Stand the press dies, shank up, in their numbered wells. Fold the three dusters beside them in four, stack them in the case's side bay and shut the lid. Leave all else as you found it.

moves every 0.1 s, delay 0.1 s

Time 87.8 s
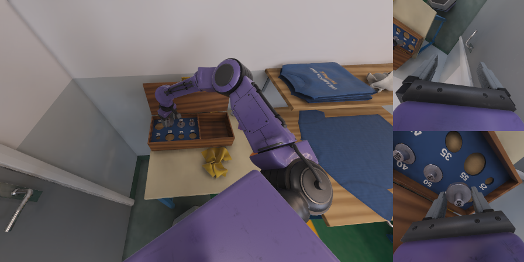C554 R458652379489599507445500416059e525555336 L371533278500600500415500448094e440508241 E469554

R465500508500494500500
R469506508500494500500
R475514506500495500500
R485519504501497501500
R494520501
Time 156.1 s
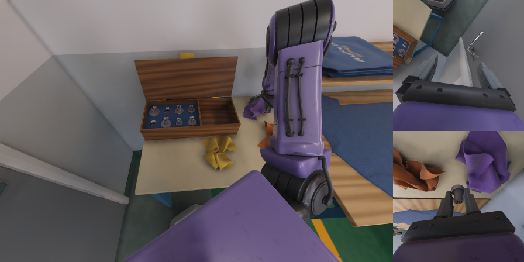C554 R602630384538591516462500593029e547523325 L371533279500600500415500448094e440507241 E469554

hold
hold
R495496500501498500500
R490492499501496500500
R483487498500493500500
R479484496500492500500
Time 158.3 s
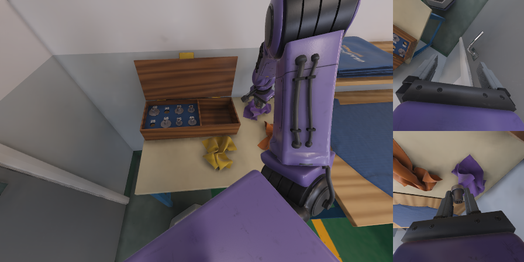C554 R583621383533591524441500581029e539514313 L371532279500600500415500448094e440507241 E469554

R463500501500490500500
R461500501500489500500
R461499501500489501500
R461499501500489501500
R461499501500489500500
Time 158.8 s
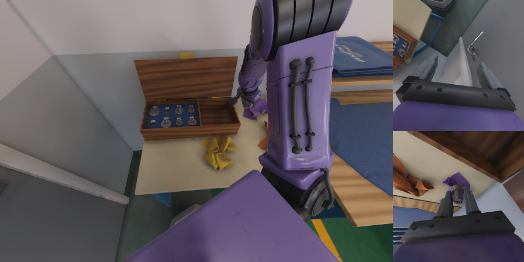C554 R567621383529591529429500571029e533513309 L371533279500600500415500448094e440507241 E469554

R461500500500489500500
R461500500500490500500
R461500500500490500500
R461500501499489500500
R461500501499489500500
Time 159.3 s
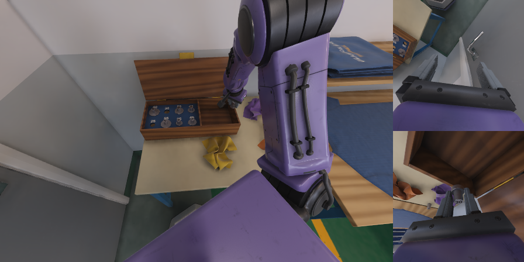C554 R551621384524591533420500560029e527512306 L371533279500600500415500448094e440507241 E469554

R461500501500489501500
R461499501500489501500
R461499501500489501500
R461499501500489500500
R461500501500489500500
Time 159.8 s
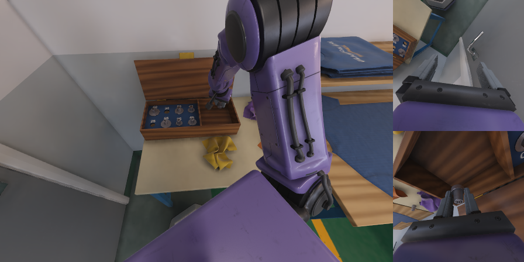C554 R531621384517591536410500543029e523513303 L371533279500600500415500448094e440507241 E469554

R461500502500489500500
R461500502500489500500
R461500502500489500500e495503501
R461499501500489501500
R461499501500489501500
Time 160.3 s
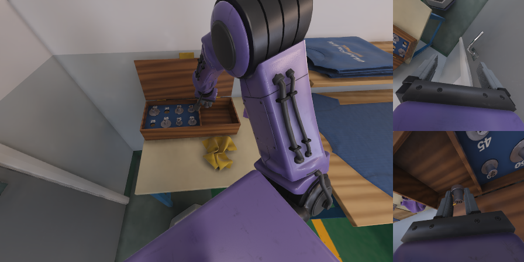C554 R513621385512591539404501527029e519515303 L371533279500600500415500448094e440507241 E469554

R461500501500489501500
R460500502500489500500
R461500502501490500500
R461500501500490500500
R461499501500489500500
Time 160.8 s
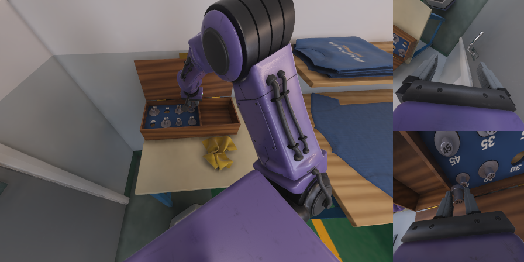C554 R497621386505592540401500512029e516517304 L371533279500600500415500448094e440507241 E469554

R461499501500489501500
R461500501500489501500
R461500501500489501500
R461500501500489500500
R461499501501489500500
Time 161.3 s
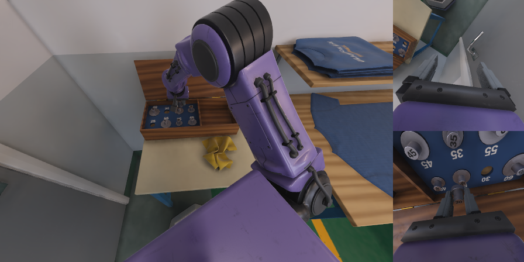C554 R477622387497592540400500494029e512521306 L371533279500600500415500448094e440507241 E469554

R461500501501489500500
R464504501500490500500
R468509501500491500500
R479515500500494500500
R489519500
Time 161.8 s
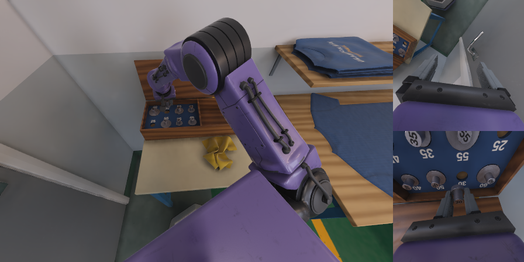C554 R461623387491592539403500477029e508527309 L371533279500600500415500448094e440507241 E469554

R497517500
R500511500
R501505500
hold
hold
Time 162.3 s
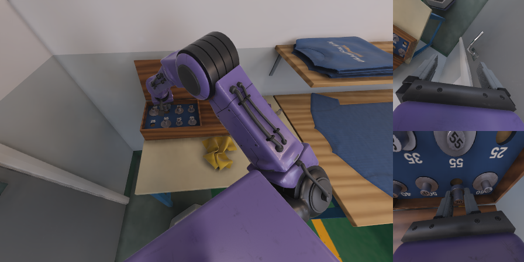C554 R458629387490591539403500475029e506531311 L371533279500600500415500448094e440507241 E469554

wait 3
R501500500
hold
hold
R501502499
R501504499
R501507499
R500508500500499501500
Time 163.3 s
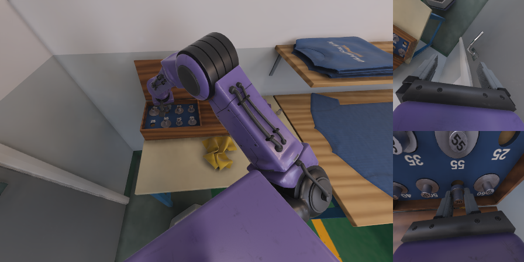C554 R458631387490591539403500475029e505532311 L371533279500600500415500448094e440507241 E469554

R500509500
R500507500
R500505500
R500502500
R500501500
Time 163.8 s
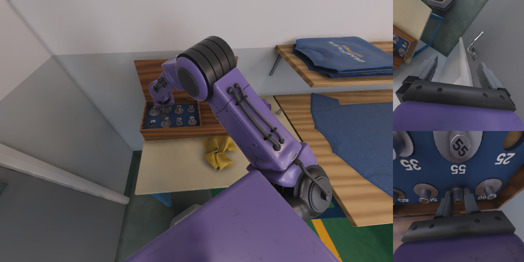C554 R458634387489591539403499474029e505533312 L371533279500600500415500448094e440507241 E469554

hold
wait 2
R500500500500500500510
R500500500500500500507
hold
hold
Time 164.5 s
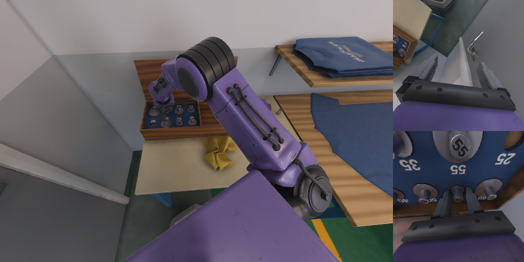C554 R458634387489591539403499474036e505534312 L371533279500600500415500448094e440507241 E469554

R501497499
R501493499
R500484500
R500475500
R500475500
R500484499
